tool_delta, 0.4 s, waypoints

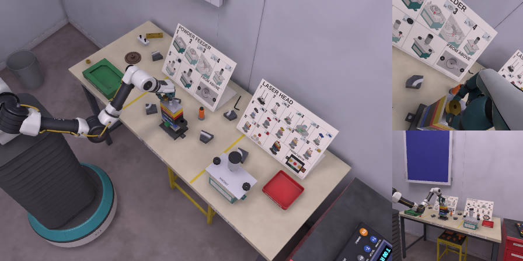R -146 1277 1030, 0 100 0, 80 0 60, 11, tips 16 28 125, 16 64 126, 6 45 70, -10 42 62, -21 40 56. Base. Camera 1503, 0 84 55, 100 0 0

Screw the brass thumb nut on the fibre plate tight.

R500500500501499500505t491498500i508503500m500500500r500500499l500500500 B501500500
